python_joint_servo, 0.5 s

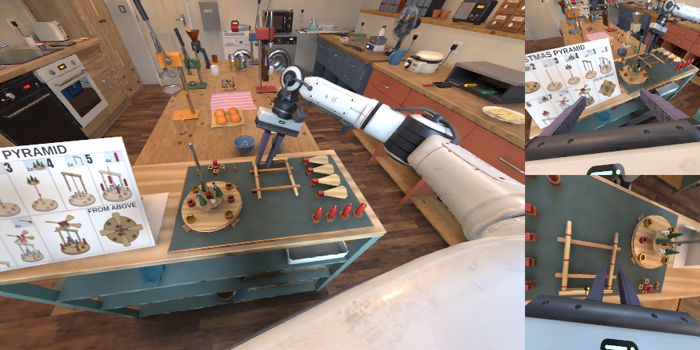R joints 75 36 -66 70 -86 92 -136, 556 -185 98, -6 36 -93, 22 91 34, 26. L joints -21 43 75 138 -70 97 -8, 306 345 261, 65 -51 -56, -54 -83 12, 128. Torso joints 388. Base. Head -21 47. Camera 145 -28 497, 64 -24 -73, -35 -94 0
right.servo_j([1.317, 0.634, -1.160, 1.221, -1.501, 1.599, -2.376])
right.gripper.move(0.026)
left.servo_j([-0.367, 0.757, 1.305, 2.408, -1.220, 1.696, -0.145])
left.gripper.move(0.128)
torso.move(0.388)
base.move(0.000, 0.000, 0.000)
head.move(-0.360, 0.813)

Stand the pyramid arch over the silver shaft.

right.servo_j([1.280, 0.625, -1.174, 1.236, -1.527, 1.549, -2.368])
